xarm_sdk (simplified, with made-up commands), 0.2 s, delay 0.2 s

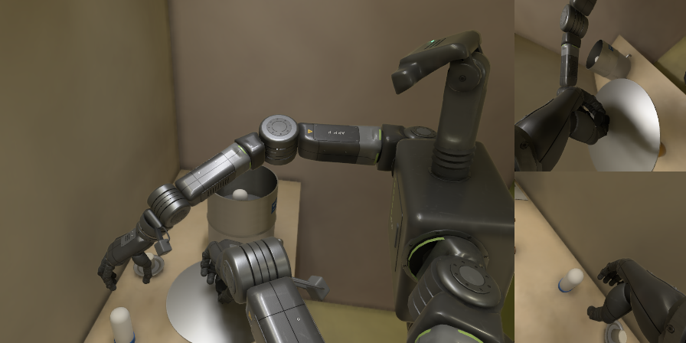R 653 100 141, 0 0 -100, 89 45 0, 57, tips 15 11 124, 21 83 126, 4 83 125, -12 83 122, -27 85 109. L 392 205 307, 34 -1 -94, -20 98 -9, 18, tips 13 -32 124, 21 -64 125, 4 -67 125, -12 -60 122, -28 -63 110. Base. Camera 255 658 854, 17 -83 -54, -97 -22 4
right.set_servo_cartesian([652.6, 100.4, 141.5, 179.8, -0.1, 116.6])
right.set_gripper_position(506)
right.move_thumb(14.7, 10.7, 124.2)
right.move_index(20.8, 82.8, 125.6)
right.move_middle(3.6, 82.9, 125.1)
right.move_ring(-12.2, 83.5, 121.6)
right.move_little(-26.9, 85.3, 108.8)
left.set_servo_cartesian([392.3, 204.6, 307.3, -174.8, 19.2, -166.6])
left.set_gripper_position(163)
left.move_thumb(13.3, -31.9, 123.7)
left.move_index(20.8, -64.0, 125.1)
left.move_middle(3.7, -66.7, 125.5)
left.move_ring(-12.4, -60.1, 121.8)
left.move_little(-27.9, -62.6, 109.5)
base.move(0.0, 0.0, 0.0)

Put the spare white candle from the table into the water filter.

right.set_servo_cartesian([651.8, 154.5, 120.4, 179.9, -0.1, 113.7])
right.set_gripper_position(504)
right.move_thumb(14.6, 10.5, 124.2)
right.move_index(20.8, 82.7, 125.6)
right.move_middle(3.6, 83.5, 125.0)
right.move_ring(-12.1, 83.1, 121.5)
right.move_little(-27.0, 84.9, 108.8)
left.set_servo_cartesian([392.2, 205.2, 307.7, -174.8, 19.1, -166.6])
left.set_gripper_position(30)
left.move_thumb(15.0, -42.8, 120.8)
left.move_index(20.8, -54.5, 122.5)
left.move_middle(3.8, -65.2, 125.0)
left.move_ring(-12.4, -60.2, 121.8)
left.move_little(-27.9, -62.7, 109.5)
base.move(-0.1, 0.0, 0.0)
